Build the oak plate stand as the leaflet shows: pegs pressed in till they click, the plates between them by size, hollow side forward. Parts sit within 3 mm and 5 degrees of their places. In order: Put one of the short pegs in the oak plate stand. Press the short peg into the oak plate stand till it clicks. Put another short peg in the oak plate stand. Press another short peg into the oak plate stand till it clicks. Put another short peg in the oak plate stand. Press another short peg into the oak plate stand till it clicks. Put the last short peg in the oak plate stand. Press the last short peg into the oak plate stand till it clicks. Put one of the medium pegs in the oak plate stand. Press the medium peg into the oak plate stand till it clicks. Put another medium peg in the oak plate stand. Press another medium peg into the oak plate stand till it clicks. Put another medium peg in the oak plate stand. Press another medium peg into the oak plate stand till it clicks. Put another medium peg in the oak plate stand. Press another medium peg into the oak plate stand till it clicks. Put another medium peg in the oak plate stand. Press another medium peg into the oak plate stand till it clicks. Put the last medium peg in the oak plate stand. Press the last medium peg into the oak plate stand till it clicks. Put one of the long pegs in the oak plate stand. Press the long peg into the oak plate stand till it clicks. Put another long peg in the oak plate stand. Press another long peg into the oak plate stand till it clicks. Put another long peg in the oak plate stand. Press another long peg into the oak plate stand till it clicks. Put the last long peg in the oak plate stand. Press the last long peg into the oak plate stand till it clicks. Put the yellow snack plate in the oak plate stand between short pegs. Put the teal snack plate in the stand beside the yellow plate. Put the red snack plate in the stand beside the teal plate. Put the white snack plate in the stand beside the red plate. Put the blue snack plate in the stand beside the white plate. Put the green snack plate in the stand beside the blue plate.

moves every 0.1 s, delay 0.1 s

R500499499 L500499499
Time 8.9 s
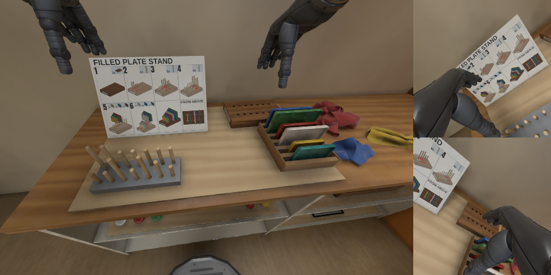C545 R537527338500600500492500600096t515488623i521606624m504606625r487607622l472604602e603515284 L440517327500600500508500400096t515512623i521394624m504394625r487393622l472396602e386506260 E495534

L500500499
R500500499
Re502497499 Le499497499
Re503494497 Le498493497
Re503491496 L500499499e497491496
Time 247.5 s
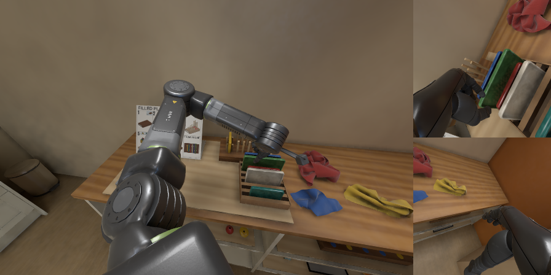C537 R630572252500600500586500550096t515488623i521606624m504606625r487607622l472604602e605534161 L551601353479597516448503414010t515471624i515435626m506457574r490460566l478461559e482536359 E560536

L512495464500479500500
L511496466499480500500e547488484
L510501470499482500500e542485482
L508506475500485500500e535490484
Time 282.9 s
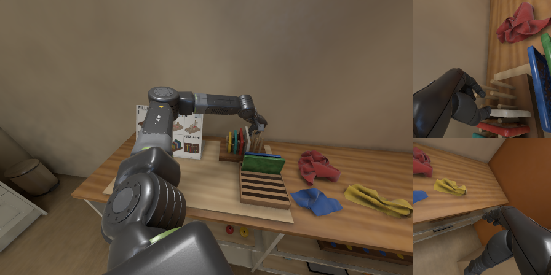C537 R630571252500600500586500550096t515488623i521606624m504606625r487607622l472604602e605534160 L558600397493596528409505459010t515471624i515436625m507456574r490460566l479461560e463542360 E560536

L506498483499479500500
L505498483499479500500
L505498483500479499500
L505497483500479499500e524491499
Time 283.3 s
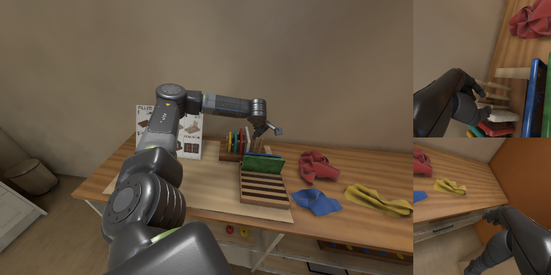C537 R630571252500600500586500550096t515488623i521606624m504606625r487607622l472604602e605534160 L560599391486596524424505435010t515471624i515436625m507456574r490460566l479461560e470539360 E560536

L506498483500479500500e525489498
L506497483500479500500
L505498483499479500500
L505498484499479500500
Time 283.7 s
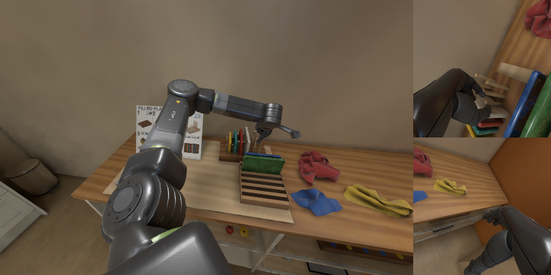C537 R630572252500600500586500550096t515488623i521606624m504606625r487607622l472604602e605534161 L562599385481596519445505417010t515471624i515436625m507456574r490460566l479461560e480537360 E560536

L504499485499479500500
L504499487500480500500
L503500489500480500500
L503504489499482500500
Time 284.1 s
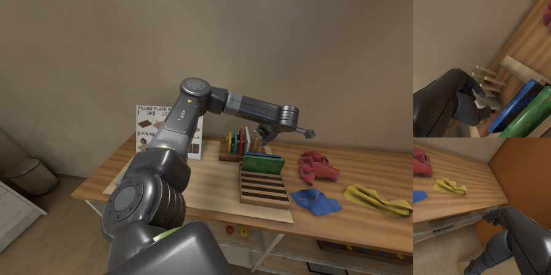C537 R630572252500600500586500550096t515488623i521606624m504606625r487607622l472604602e605534160 L564599379477596512469504405010t515471624i515436625m507456574r490460566l479461560e490536358 E560536

L504508487499484500500e523500494
L503514488500490500500e519501495
L502519491500496500500
L500515496
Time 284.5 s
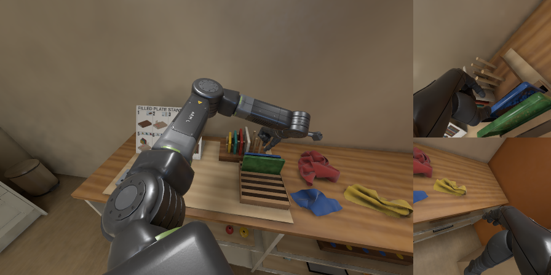C537 R630572252500600500586500550096t515488623i521606624m504606625r487607622l472604602e605534161 L565605375475597508484504401010t515471624i515436625m507456574r490460566l479461560e497537356 E560536

hold
hold
hold
hold
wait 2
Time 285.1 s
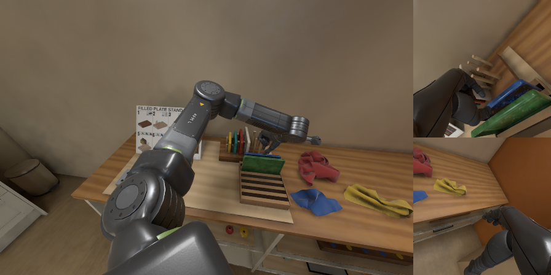C537 R630572252500600500586500550096t515488623i521606624m504606625r487607622l472604602e605534160 L565607375475597508483503401010t515471624i515436625m507456574r490460566l479461560e497538356 E560536

L499499500
hold
hold
L499499500
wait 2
L498507499
L498514499
L498518499
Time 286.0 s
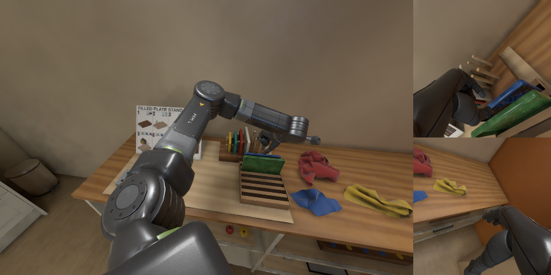C537 R630572252500600500586500550096t515488623i521606624m504606625r487607622l472604602e605534160 L565609375475597508483503401010t515471624i515436625m507456574r490460566l479461560e497539357 E560536

L499516500t500498500i500502500
L499511499t500496500i500504500
Lt500496500
Lt500496500i500504500
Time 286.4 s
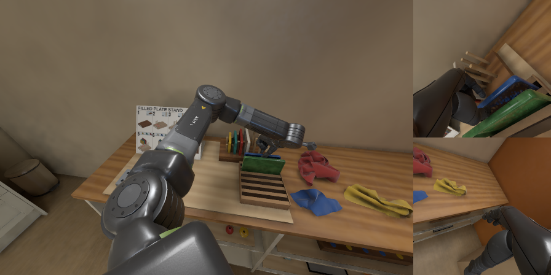C537 R630572252500600500586500550096t515488623i521606624m504606625r487607622l472604602e605534160 L565614375475597507484503401006t515468624i515438625m507456574r490460566l479461560e498541357 E560536

L499499499t500496500i500504500
Lt501500500i500501500
Lt501495498i501505498m500500499r500500499l500500499
Lt501490496i502510496m500500497r500500497l500500497
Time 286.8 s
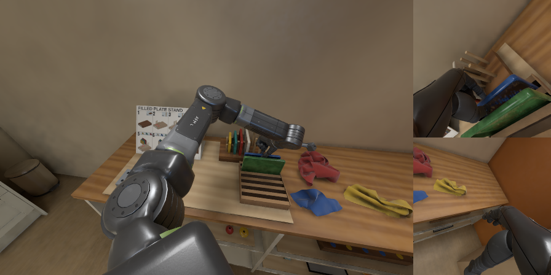C537 R630572252500600500586500550096t515488623i521606624m504606625r487607622l472604602e605534160 L565614375475597508483503401003t515466624i516441625m507456574r490460565l478461559e498541357 E560536

Lt501486495i502513495l501500497
Lt501487496m500500497r500500497
Lm500500497r500500497l501499498
Lm500500497l501500498
L500493499m500500497r500500497l500500498
L500484499m500500497r500500497l500500498
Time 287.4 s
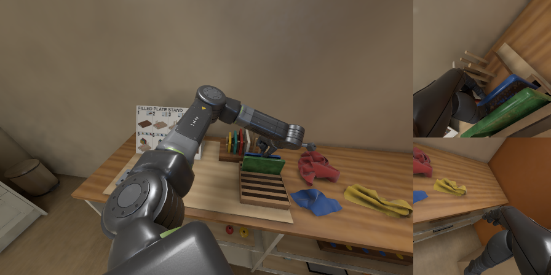C537 R630572252500600500586500550096t515488623i521606624m504606625r487607622l472604602e605534160 L565614375475597507483503401002t515465624i516441625m507456569r491460560l479460555e498541357 E560536

L500472500
L499463500m500500497r500499498l500499498e495482498
L499453499
L499445498m500500497l500499498
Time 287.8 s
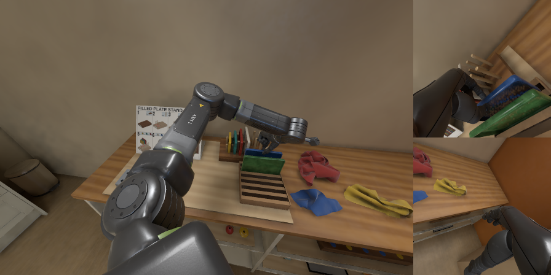C537 R630572252500600500586500550096t515488623i521606624m504606625r487607622l472604602e605534160 L565604375475597507483503401002t515465624i516441625m507456566r491460558l479460553e496535356 E560536

L499439502r499499499
L498439509
L498448513500504500500e491482497
L498466512500512500500m500499499r500499499l500499500e485488500
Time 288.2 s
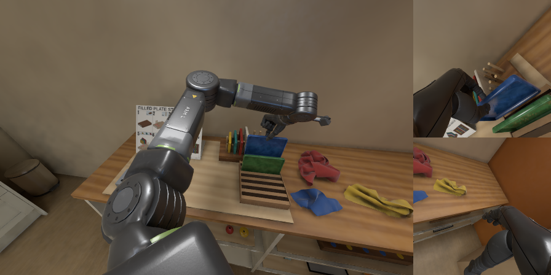C537 R630572252500600500586500550096t515488623i521606624m504606625r487607622l472604602e605534160 L564580378476597508482503402002t515465624i516441625m507456563r490459557l478459551e492528355 E560536

L498482510500519501500e480496503
L497489510500522500500e477501505
L497490510500523500500
L497490510501522500500
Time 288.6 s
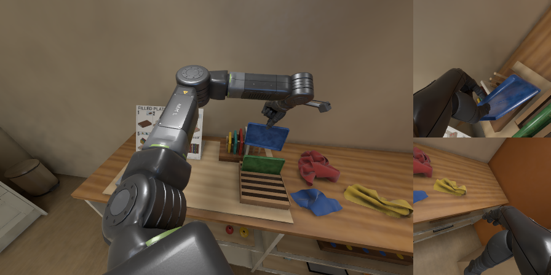C537 R630572252500600500586500550096t515488623i521606624m504606625r487607622l472604602e605534160 L564575382477597513460503408002t515465624i516441625m507455563r490458556l478458551e484527357 E560536

L498491511501522500500
L498491512500522500500
L497491514500522500500
L497492514500522500500
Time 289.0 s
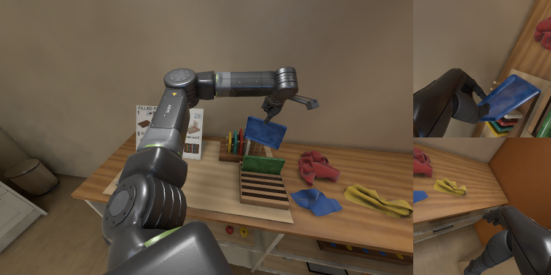C537 R630572252500600500586500550096t515488623i521606624m504606625r487607622l472604602e605534160 L564573387482596519435503424002t515465624i516441625m507455563r490458556l478458551e476530358 E560536

L497492515500522500500
L497492515500522499500
L497492515500521500500e487506501
L496492515500521500500e488503500
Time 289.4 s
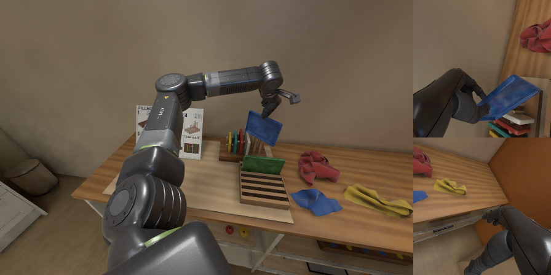C537 R630572252500600500586500550096t515488623i521606624m504606625r487607622l472604602e605534160 L563570394489596524414503448002t515465624i516441625m507455563r490458556l478458551e470533359 E560536

L497491514500522500500
L497491514500522500500
L497492513500522500500
L497494513500522500500
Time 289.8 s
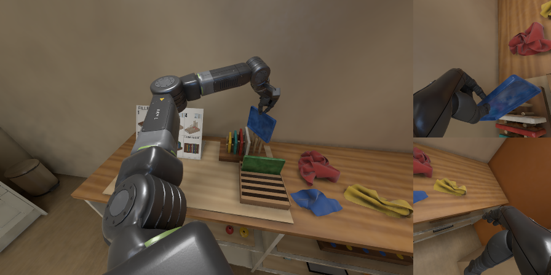C537 R630572252500600500586500550096t515488623i521606624m504606625r487607622l472604602e605534160 L562568400496597526403502475002t515465624i516441625m507455563r490458556l478458551e468535359 E560536

L497496511500522500500
L498496509501522500500
L498500509501520500500
L497505512501517500500
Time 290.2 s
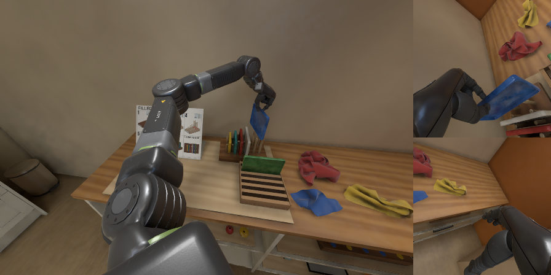C537 R630572252500600500586500550096t515488623i521606624m504606625r487607622l472604602e605534160 L562567405502597526400502500002t515465624i516441625m507455563r490458556l478458551e470537360 E560536

L497513513500513500500
L498519509
L499519504
hold
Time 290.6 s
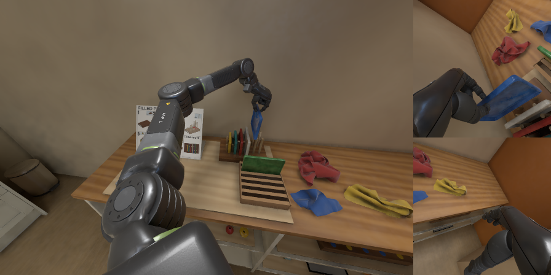C537 R630572252500600500586500550096t515488623i521606624m504606625r487607622l472604602e605534160 L561574409506597525401502515002t515465624i516441625m507455563r490458556l478458551e472540360 E560536

L499501498
hold
hold
hold
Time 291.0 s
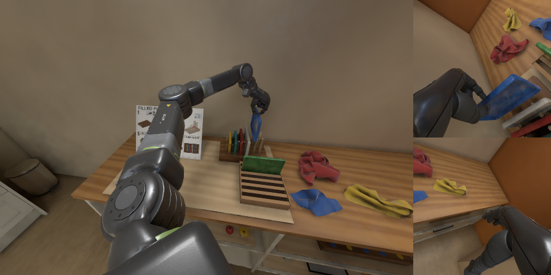C537 R630572252500600500586500550096t515488623i521606624m504606625r487607622l472604602e605534160 L561576409506597525401502514002t515465624i516441625m507455563r490458556l478458551e472541361 E560536

hold
L500497498
L500497497
hold
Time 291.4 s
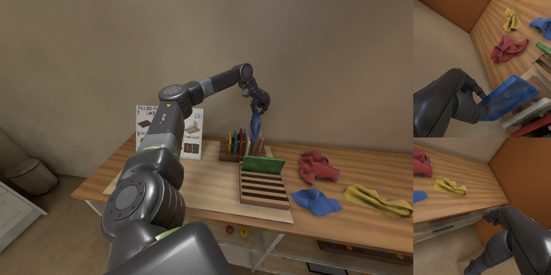C537 R630572252500600500586500550096t515488623i521606624m504606625r487607622l472604602e605534160 L561576409506597525401502514002t515465624i516441625m507455563r490458556l478458551e472541360 E560536

hold
hold
L499499498501500499500
L498500498502499498500
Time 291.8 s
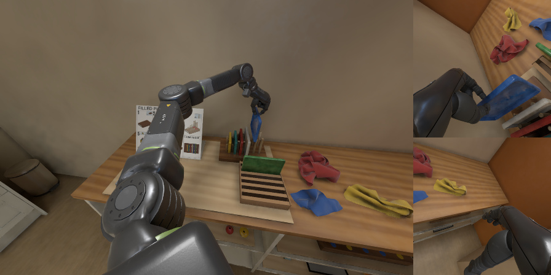C537 R630572252500600500586500550096t515488623i521606624m504606625r487607622l472604602e605534160 L561576409506597525401502514002t515465624i516441625m507455563r490458556l478458551e472541361 E560536

hold
L499500498
L500504498e500499500
L500511498e499500500
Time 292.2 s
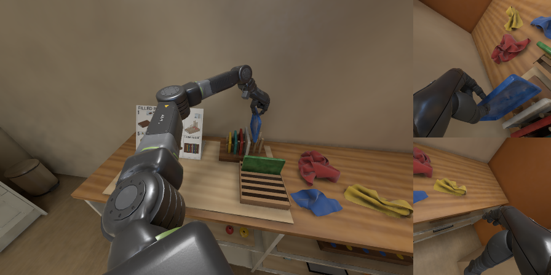C537 R630572252500600500586500550096t515488623i521606624m504606625r487607622l472604602e605534160 L561577409507596527401504513002t515465624i516441625m507455563r490458556l478458551e470541361 E560536

L500515498
L500518498
L501518498
L500519499
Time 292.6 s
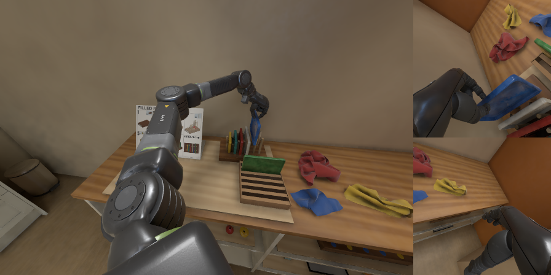C537 R630571252500600500586500550096t515488623i521606624m504606625r487607622l472604602e605534160 L561583409507596527401504513002t515465624i516441625m507455563r490458556l478458551e469543361 E560536

L500525498
L499532498
L499536498
L499533499
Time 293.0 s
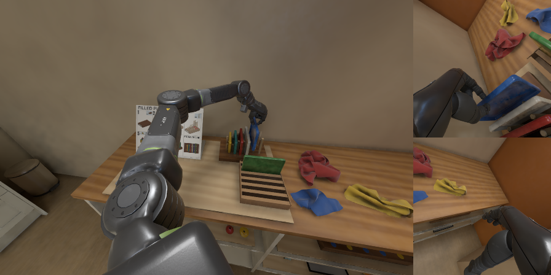C537 R630571252500600500586500550096t515488623i521606624m504606625r487607622l472604602e605534160 L561594409507596527401503513002t515465624i516441625m507455563r490458556l478458551e469547361 E560536

L500524498
L500516498t501491497i502509497r500499500
L500507498t500497499i500503499
L499503498t500501500i500499500r500501500
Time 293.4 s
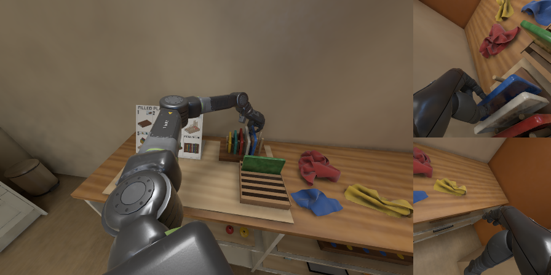C537 R630571252500600500586500550096t515488623i521606624m504606625r487607622l472604602e605534160 L561604409507596527401504513002t515465624i516441625m507455563r490457556l478458551e469550361 E560536

L499500498t500501500r500501500
Lt500502500i500498500
Lt500502500
L500499499
Lm500500501
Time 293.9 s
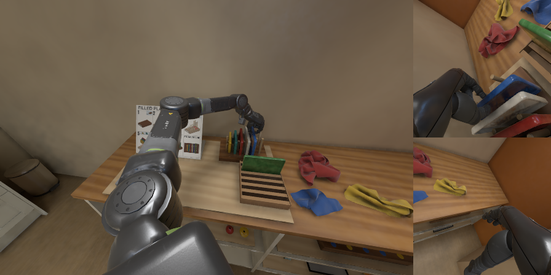C537 R630571252500600500586500550096t515488623i521606624m504606625r487607622l472604602e605534160 L561605409507596527401504513007t515468624i516438625m507455563r490458556l478458551e469550361 E560536

L500493497t500502500i499499500m500500502r500502503l500500503e500494500
L500483495i499498500m500501507r500501506l501502505
L500477491500497500500m499501504r500501505l501503504
L500481487500490500500i500499500m499501507l500502504
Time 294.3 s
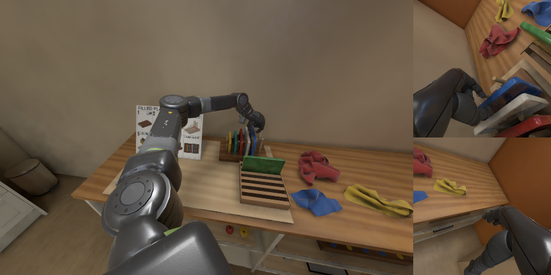C537 R630572252500600500586500550096t515488623i521606624m504606625r487607622l472604602e605534160 L562601408507596527401504513009t515470624i515436625m507456568r490460561l479460556e468548361 E560536

L501488484500484500500m499500505r500500502l500501504
L502493483500480499500m500500505r500500502l500500502
L502496482500479500500r500500502l501500502
L501499480500478500500m500500502r500500502
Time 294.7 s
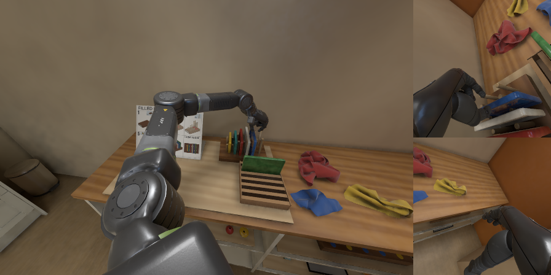C537 R630572252500600500586500550096t515488623i521606624m504606625r487607622l472604602e605534160 L562598402501596528401504489009t515470624i515436625m506456573r490460564l479461559e465545361 E560536

L502500478500478500500r500500502
L502499478500478499500
L502499478499478499500e508494500
L501498478499477499500e511493500
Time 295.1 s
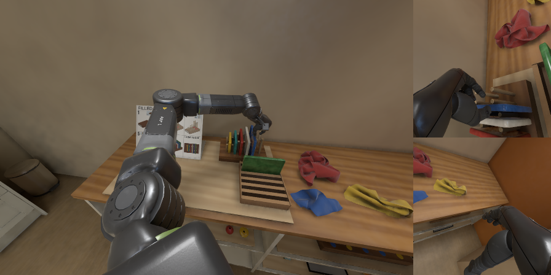C537 R630572252500600500586500550096t515488623i521606624m504606625r487607622l472604602e605534160 L562598394493596527408504461009t515470624i515436625m506457574r490460566l479461560e466543361 E560536

L501499478500477500500e515492500
L502499478500478500500
L502500478500478500500
L502500479499478500500
